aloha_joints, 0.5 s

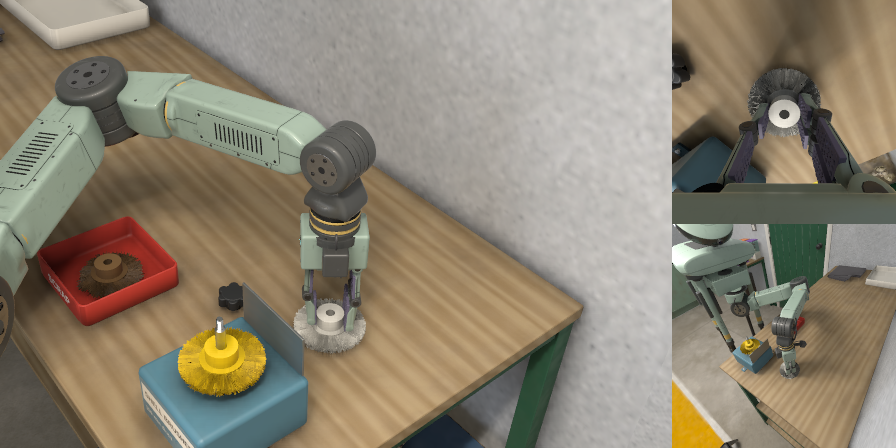R joints -54 102 81 111 76 94 -126, 676 -28 874, 0 0 -100, 92 -39 0, 36. Torso joints 592. Base. Camera 312 -716 1610, 37 70 -60, 90 -44 4
[-0.937, 1.779, 1.421, 1.945, 1.322, 1.632, -2.203, 0.30, 0.592, 0.000, 0.000, 0.000]

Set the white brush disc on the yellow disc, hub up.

[-0.936, 1.805, 1.388, 1.927, 1.287, 1.656, -2.196, 0.26, 0.592, 0.000, 0.000, 0.000]
